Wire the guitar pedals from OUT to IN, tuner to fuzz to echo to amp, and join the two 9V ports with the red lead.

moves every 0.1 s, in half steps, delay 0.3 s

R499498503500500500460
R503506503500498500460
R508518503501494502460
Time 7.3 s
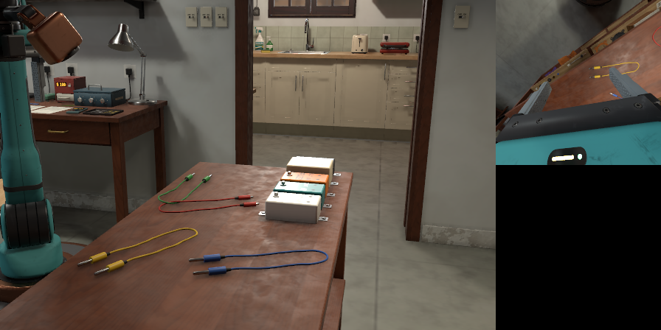C515 R393533484500600500559500581110

R512532504501484504460
R514540503504474505474
R514544503505464507500
R516544502505458509500
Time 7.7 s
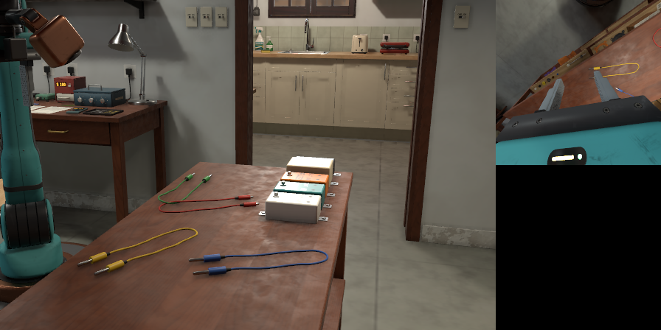C515 R394535484499600500557500582047

R516544502504454511500
R517542504502454512500
R515544505502454512500
R517542504502456510500
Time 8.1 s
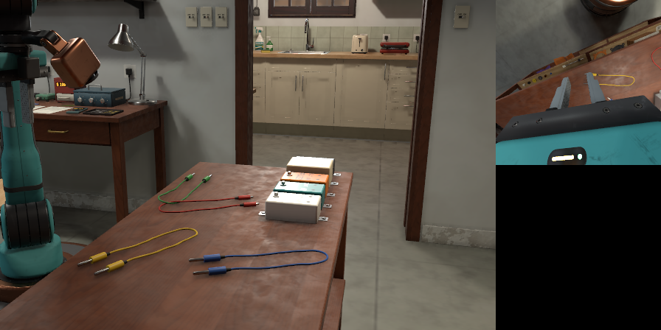C515 R397542484495600503538500593032

R516542502502456510500
R516544502500456511500
R516544502501454513500
R516544502499454513500
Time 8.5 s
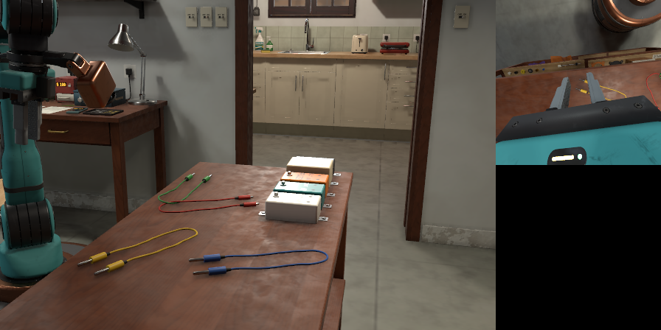C515 R400551484486599501508500600032

R518544502498454511500
R518542502497454510500
R516542502497456510500
R516542502495456510500
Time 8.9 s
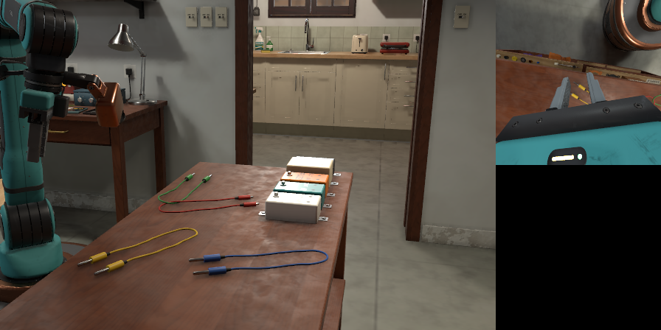C515 R403559484480598497483500599032

R516544502494456511500
R519542504494454511500
R519542504493454509500
R518542502493454509500
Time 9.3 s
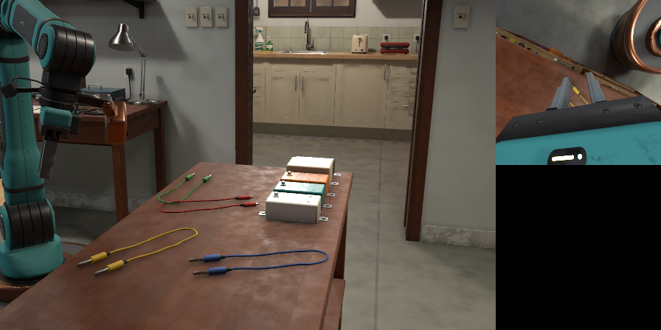C515 R406568484475596487455500589032

R520546503494458507500
R523554504494464507500
R525552503495474504500
R520542503
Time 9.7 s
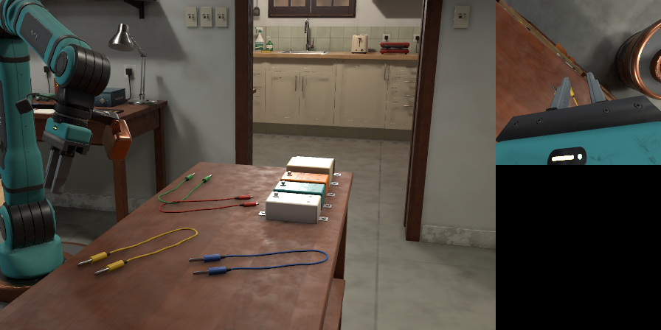C515 R409574484474594478434500575032

R514526503
hold
hold
hold
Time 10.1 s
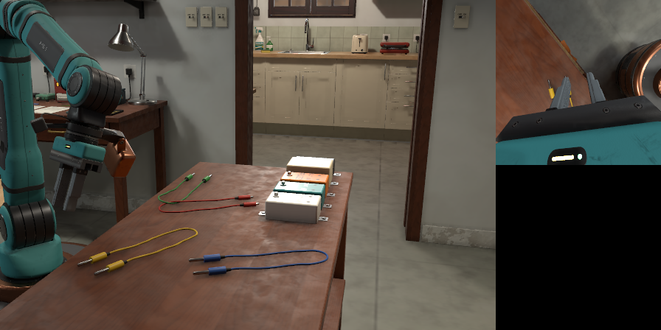C515 R413584485475593472424500565032

hold
hold
R499496503
hold
hold
R499496503
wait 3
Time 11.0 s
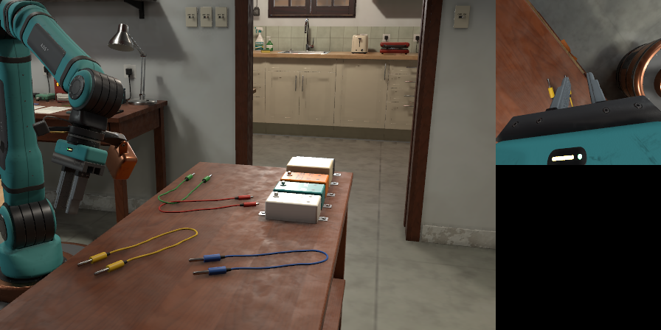C515 R413584485476593472424500565032

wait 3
R509502496
R524510491498500501500
R549522481493500505500
R570534475490500508500
R585544470489500511500
R590548467487500511500
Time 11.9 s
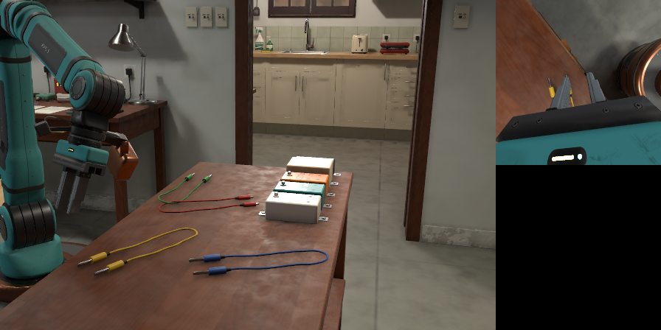C515 R416585484475593471424500565032

R584548468488500509500
R572546475490500508500
R551538482
R531528490
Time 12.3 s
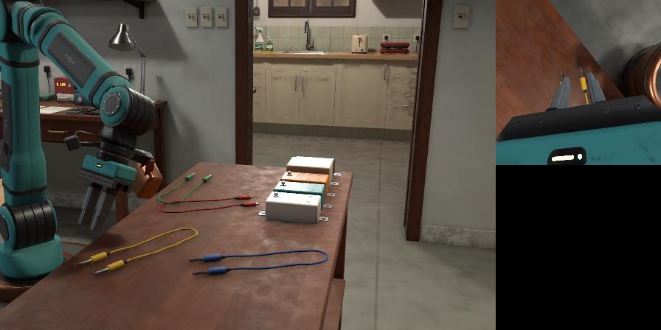C515 R428592479470589466424500565032

R513516495
hold
hold
hold
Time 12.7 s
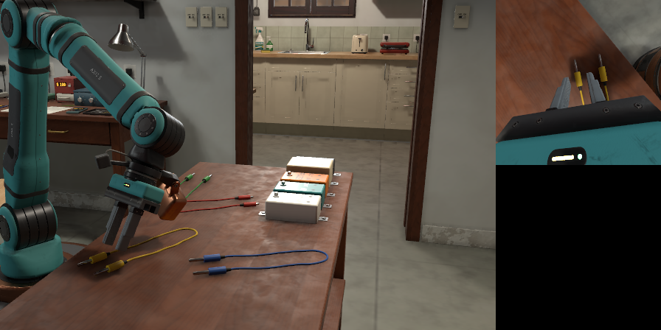C515 R439600475467587463424499566032

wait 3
R499508503
R498518501
R496530501
R496536500
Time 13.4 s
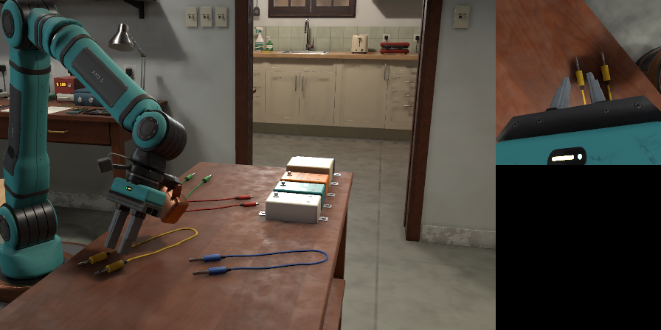C515 R439600475467587462424500565032

R496532501
R498522501
R499510503
R499502503
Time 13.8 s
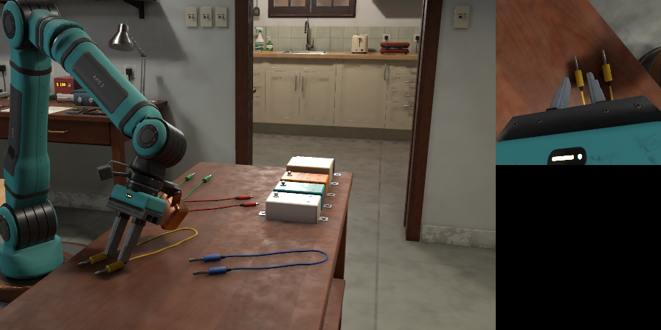C515 R439605475467587462424500565032

hold
R499498503500498500468
hold
hold
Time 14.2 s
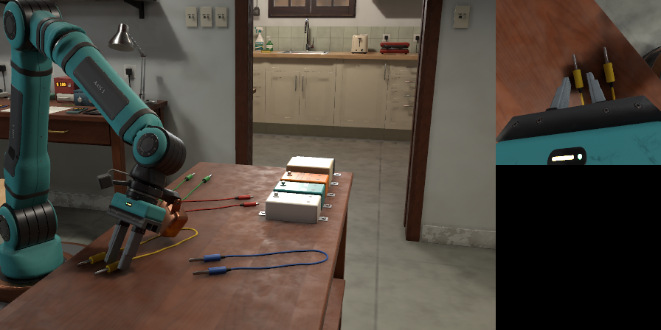C515 R439608475467587462424500565032

hold
hold
hold
R500482500
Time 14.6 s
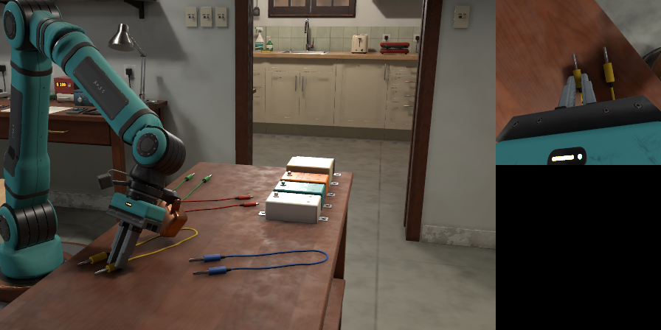C515 R439608475467587462424500565012

R500464500499502498500
R503430503502502495500
R507406508509504490500
R522394519518506485500
R538400532524508478500
R558416544529508474500
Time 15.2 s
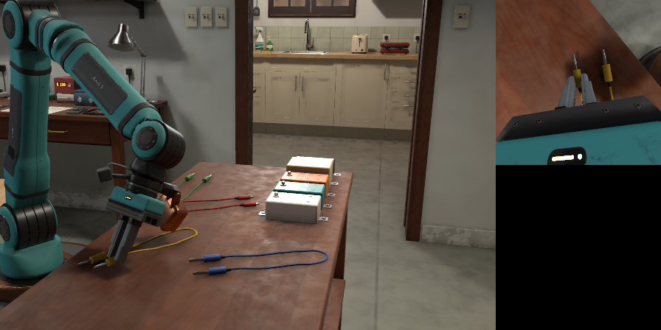C515 R439601475469587463424500565012

R570432553530510471500
R579448560532510471500
R583462565531510469500
R586472568531510469500
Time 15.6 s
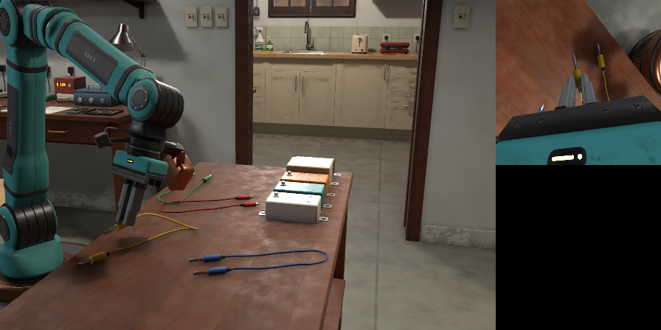C515 R445586480477594475427500568012

R589480569530510467500
R589486571530510467500
R592490572529510465500
R592492572529510465500
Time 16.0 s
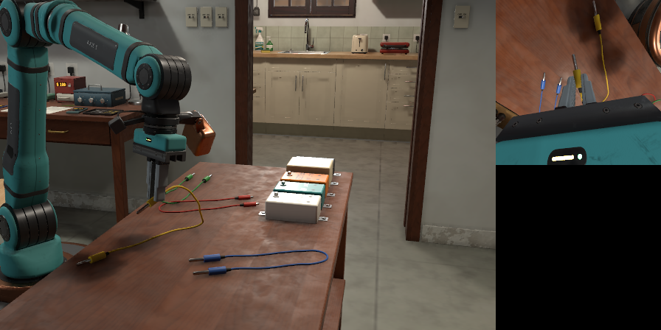C515 R459579490493600494431500573012

R591492570528512466500
R589492571528512466500
R589492571527510464500
R590492572527510464500
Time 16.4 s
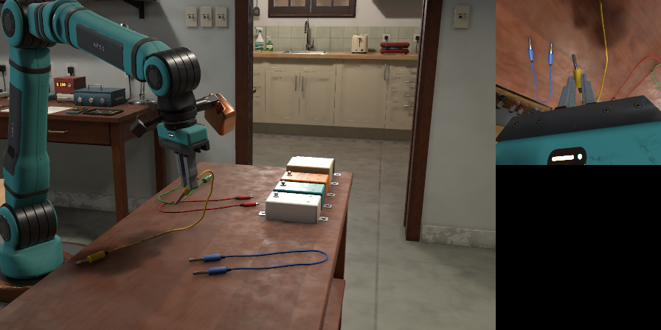C515 R476576503516598513436500577012

R591492570526510462500
R591492570524512463500
R591492570524512463500
R591494570524510463500
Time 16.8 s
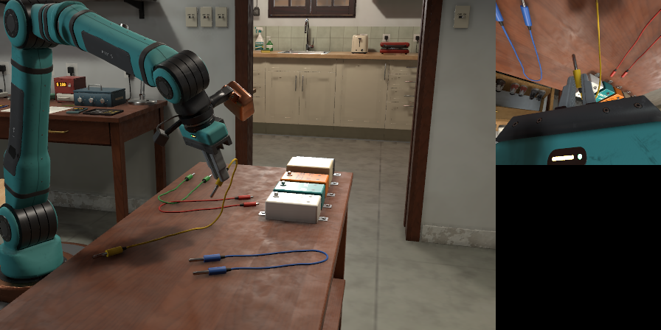C515 R490575514533591525440500580012

R590498568524510463500
R590500568524510461500
R590504568522512464500
R595508568519510465500
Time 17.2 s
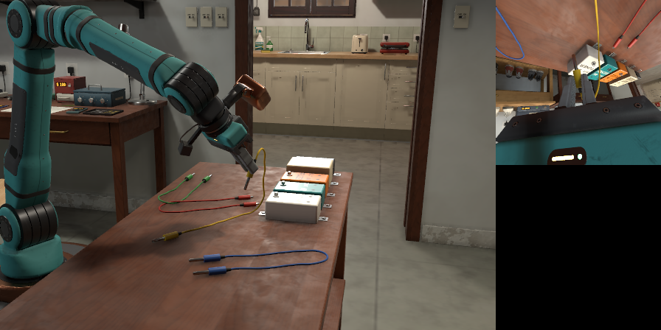C515 R506574526553577534446500584012

R599516569516510470500
R595526562511506479500
R583532554508504486500
R560532539
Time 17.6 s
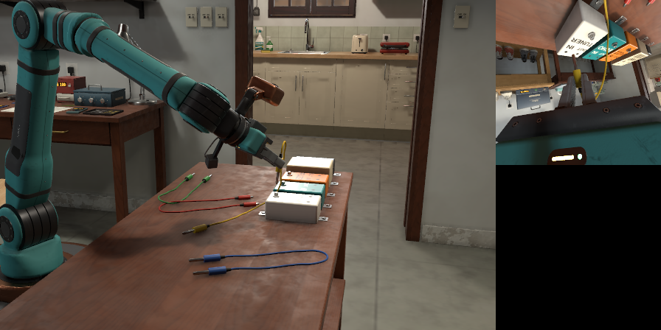C515 R522574537570559540451500587012

R540522525
R518512512
R507504506
hold
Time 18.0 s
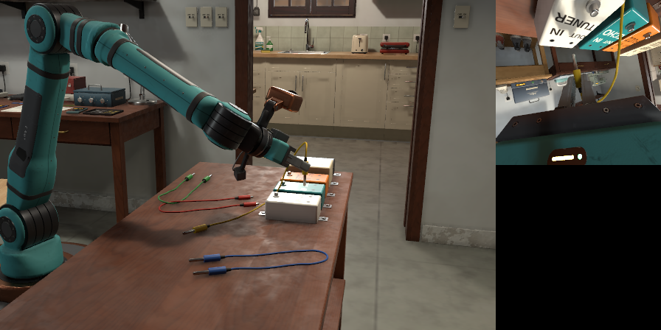C515 R537579547577549541453500588012

hold
hold
hold
hold
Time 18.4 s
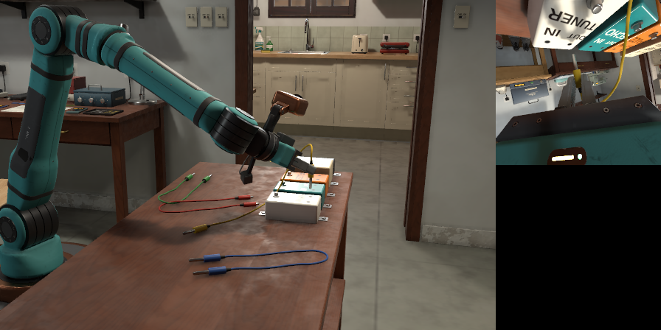C515 R540581549577549541453500588012

hold
hold
hold
R497496499
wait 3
R497498499
R497502499
R497506499
R499508498
R499508498
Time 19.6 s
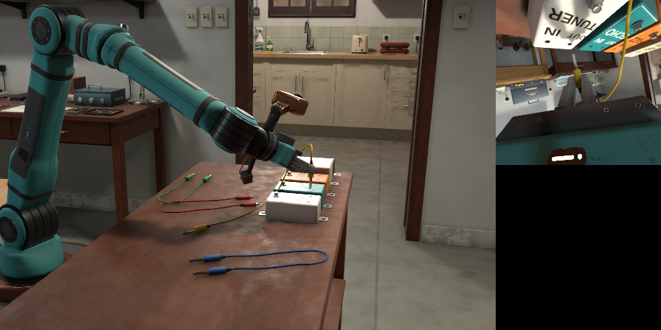C515 R540581548577549541453500588012

R499510498
R499510498
R499510498
R499508498
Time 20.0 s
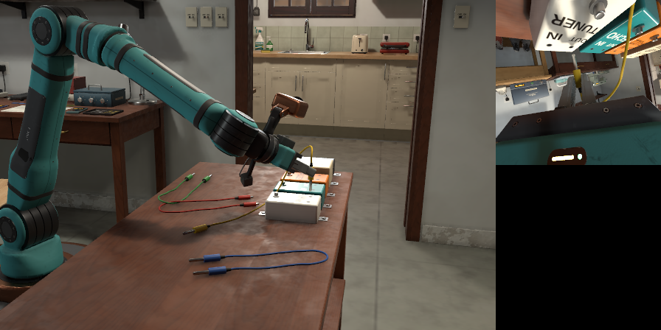C515 R540582548577549541453500588012

R497510499
R498510501
R498510501
R498508501
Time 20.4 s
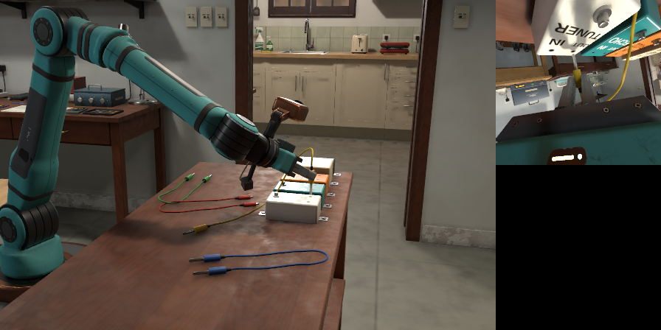C515 R540585548577549541453500588012

hold
hold
hold
R498508501
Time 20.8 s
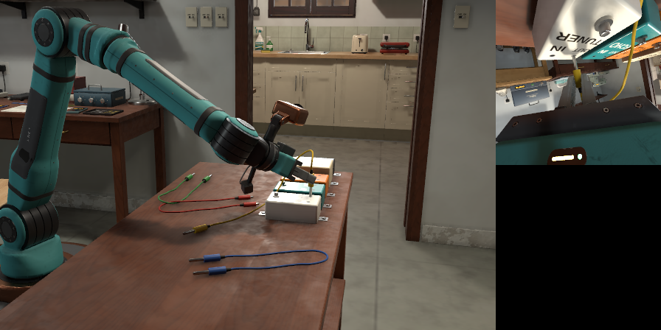C515 R540587548577549541453500588012

R498518501
R498530501
R497532499
R499536498
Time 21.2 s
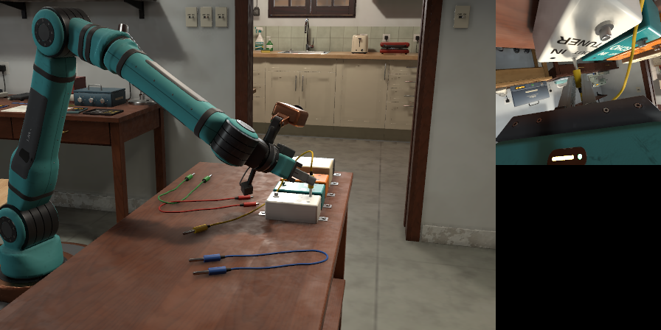C515 R540588548577549541453500588012

R500536500
R500538500
R500532500
hold
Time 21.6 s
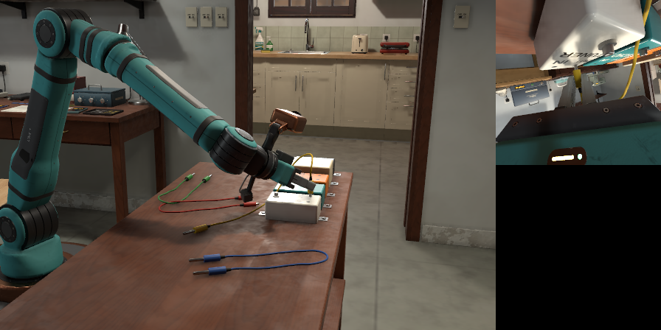C515 R540591548578547541453500588012

hold
hold
R497512499
R497502499
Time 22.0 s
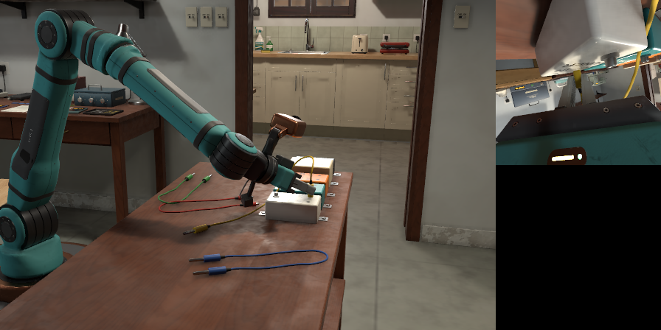C515 R540593548578546542453500588012

R497496499
R497492499
hold
R497490499
hold
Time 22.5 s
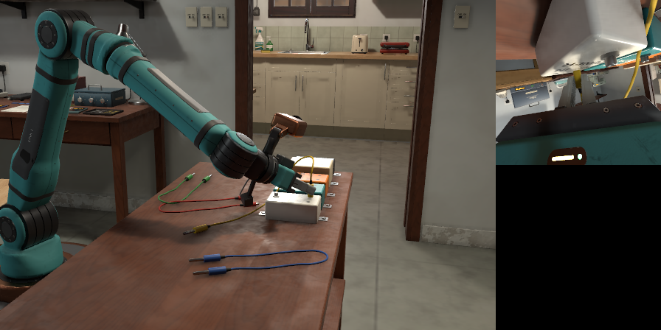C515 R540593548577548542453500588012

hold
R498496501500500500500
hold
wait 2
R497496499499500498511
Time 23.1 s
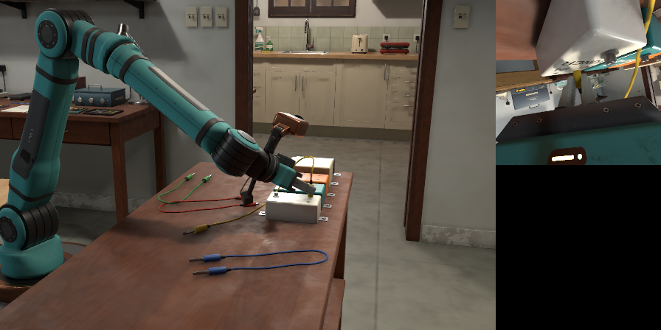C515 R540593548577549541453499588012

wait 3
R493494498
R484484493
R468474484499500503500
R451464472495498508500
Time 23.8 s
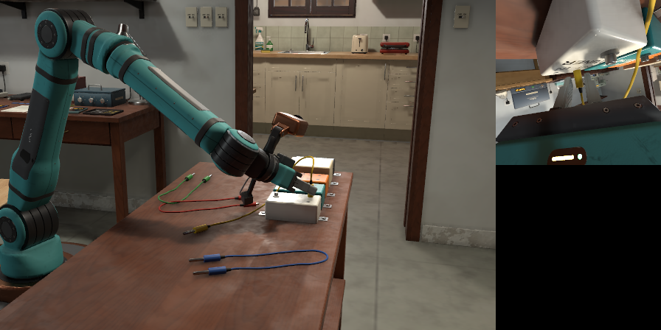C515 R540593548577549541453500588023

R440462467491496516508
R446468471486492525500
R456476476482490531500
R465482477479488536500
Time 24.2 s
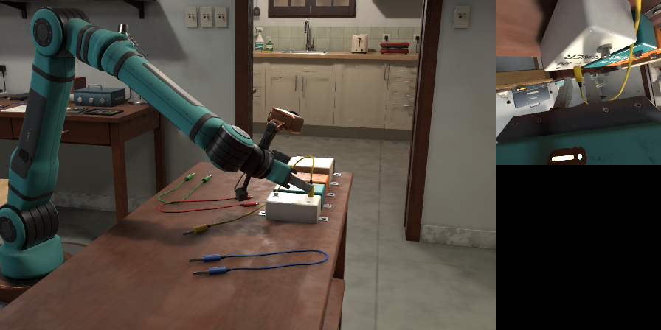C515 R534589544575552541452500588027

R467484476478488536500
R467484476478488536500
R467484476475488535500
R467484476475488535500
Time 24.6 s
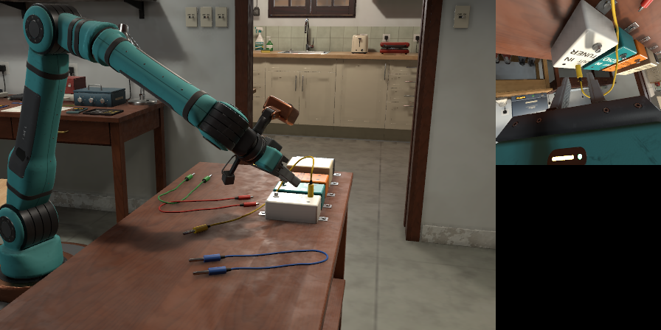C515 R527585540562568539447500585031

R467484476475488535500
R467486476475488535500
R469486475474488533500
R469486475472488534500
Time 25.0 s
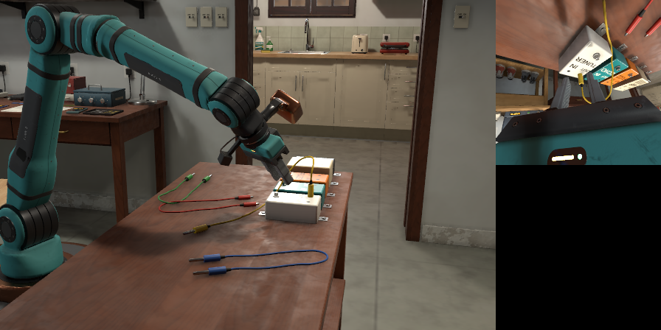C515 R521583536543585531441500581031

R467486474472488534500
R467486474472488532500
R468488474472490532500
R468490474469488531500
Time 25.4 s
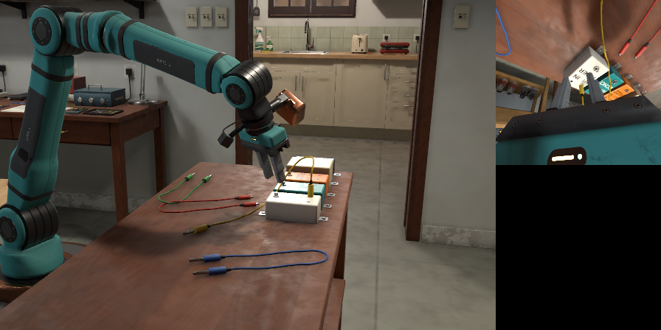C515 R516581531523596519435500576031

R470490473469488531500
R468490474469488531500
R468490474469488531500
R468490472468490529500
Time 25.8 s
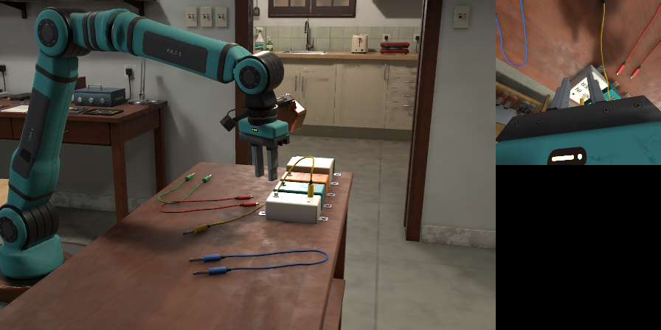C515 R511580527505600505431500572031

R468492472470490527500
R462496468473490523500
R461500466477492519500
R465506471
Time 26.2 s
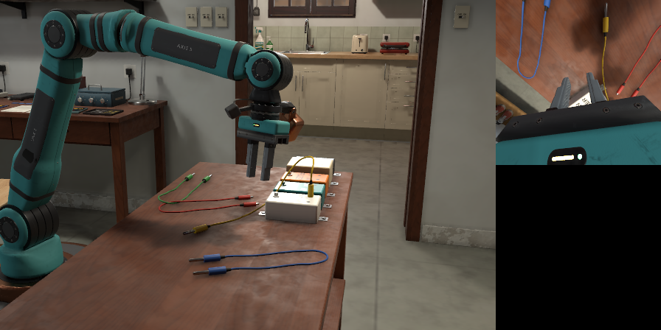C515 R506579522488598486426500567031

R475510480494498507500
R485508489
hold
hold
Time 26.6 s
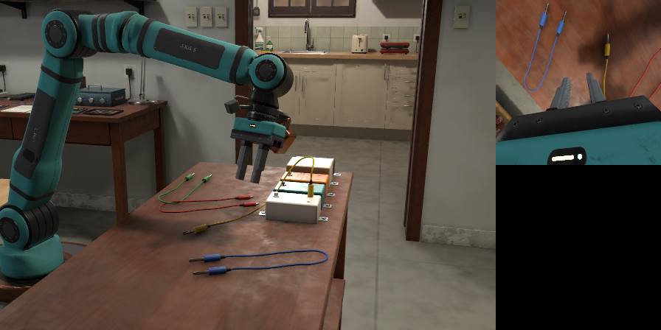C515 R500579517477593472423500563031

hold
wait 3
R488504502500500500506
R475516507498498501500
R453532512495496504500
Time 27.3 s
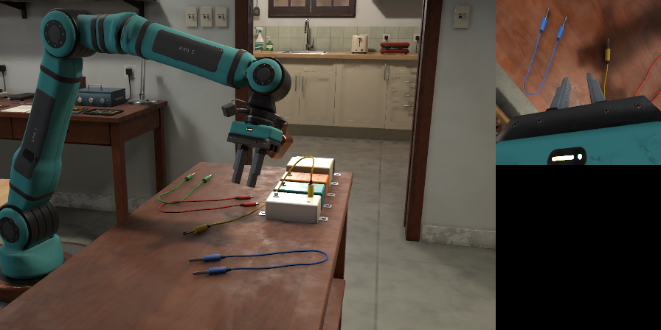C515 R499580515476593471422500563031

R434548517490492506500
R420560520487492509500
R417566523487490509500
R422566521488492509500
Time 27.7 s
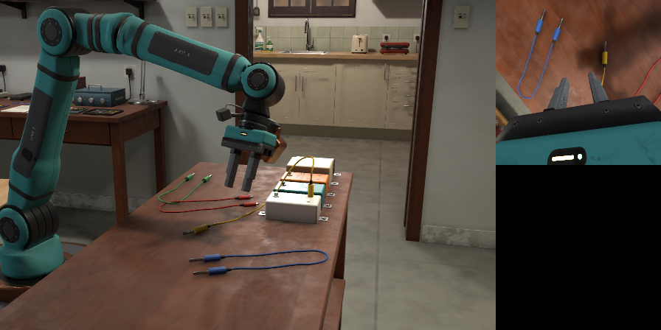C515 R493585517475591468421500562037

R433560520491492505500
R451546512495496504500
R469532508
R484516504
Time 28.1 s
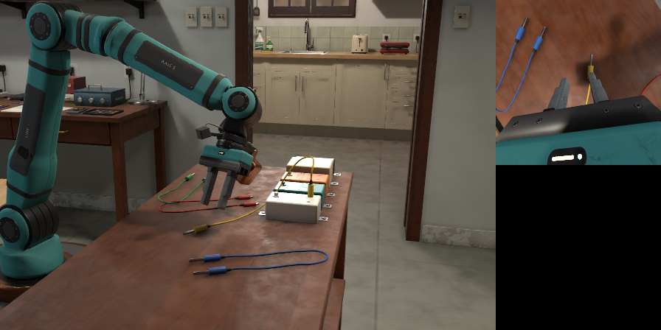C515 R480596520472588460418500558037

hold
hold
R498498501
hold
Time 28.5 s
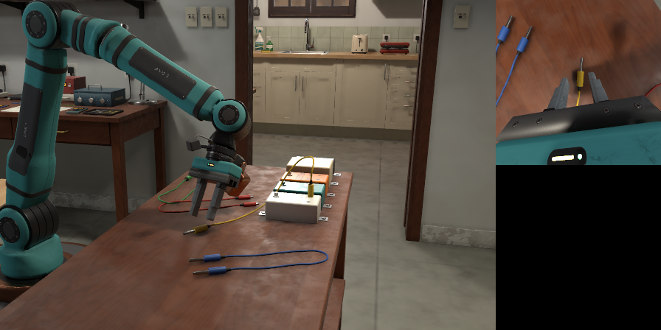C515 R475601521472587459418500557037

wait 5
R497506499500502500500
R497514499500504500500
R499524498500508500500
R499528498500508500500
R497526499
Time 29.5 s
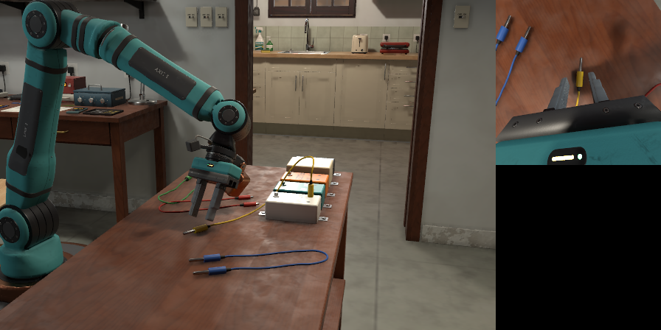C515 R475602521471587459418500557037

R497518499
hold
hold
hold
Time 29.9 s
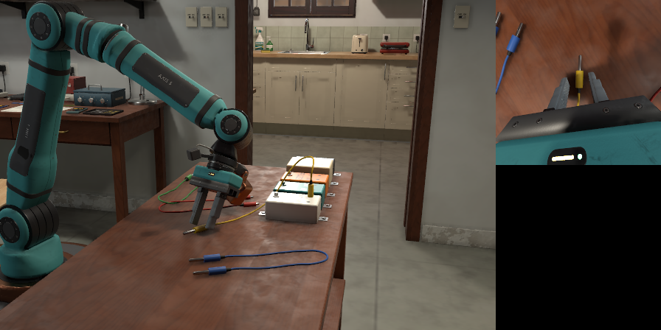C515 R475607521470586460420500560037

R498498501500500500463
hold
hold
hold
hold
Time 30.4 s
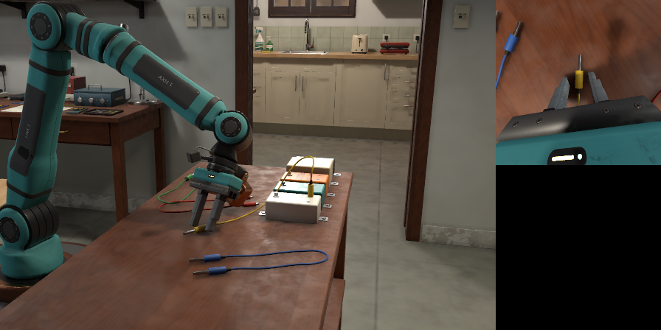C515 R475608521470587460420500560034

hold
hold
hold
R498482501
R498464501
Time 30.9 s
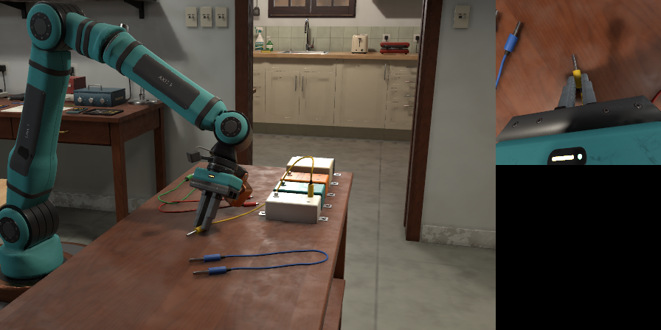C515 R475608521469586460420500560013

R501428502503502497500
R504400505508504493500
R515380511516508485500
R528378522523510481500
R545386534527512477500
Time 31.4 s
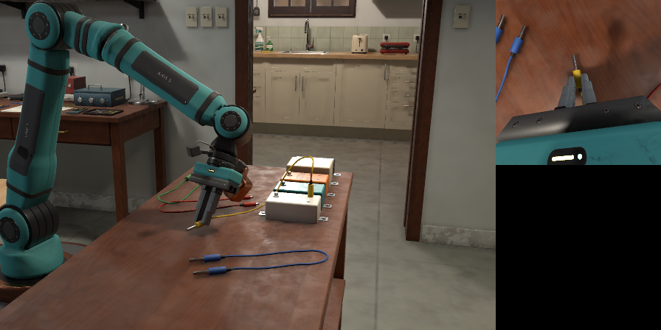C515 R475603521470587461420500560013

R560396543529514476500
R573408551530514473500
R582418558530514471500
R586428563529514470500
